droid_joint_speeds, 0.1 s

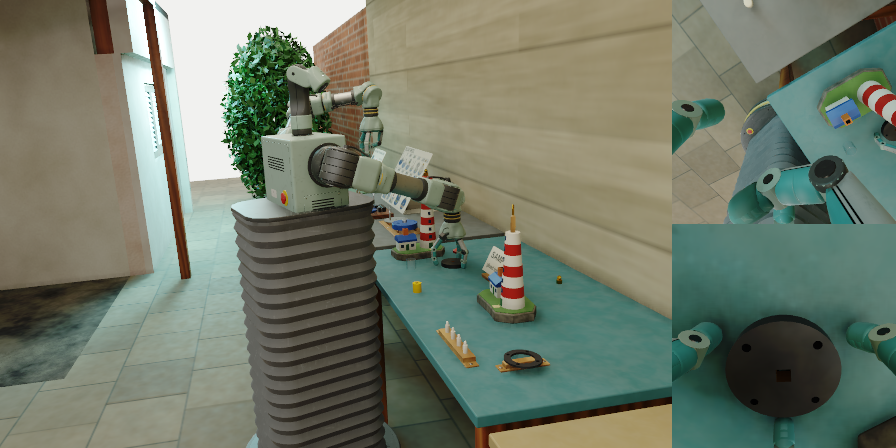R joints 70 1 -87 54 -137 95 112, 570 11 16, 0 0 -100, -6 100 0, 99, tips 0 -58 147, 50 29 146, -50 29 147. L joints 133 56 -120 90 -109 120 -29, 474 402 386, -1 0 -100, 96 -28 -1, 77, tips 0 -27 106, 49 -28 147, -49 -28 146. Torso joints 415. Base. Camera -572 -1572 643, 39 89 -23, 91 -41 -7

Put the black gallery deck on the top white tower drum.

[0.00, 0.00, 0.00, -0.01, 0.01, -0.01, 0.00, 0.30, 0.000, 0.000, 0.000, 0.000, 0.000, 0.000, 0.000, 0.000, 0.000, 0.00, 0.00, 0.00, -0.01, 0.00, 0.00, 0.00, 0.46, 0.000, 0.001, -0.024, 0.000, 0.000, 0.000, 0.000, 0.000, 0.000, 0.000, 0.000, 0.000, 0.00]
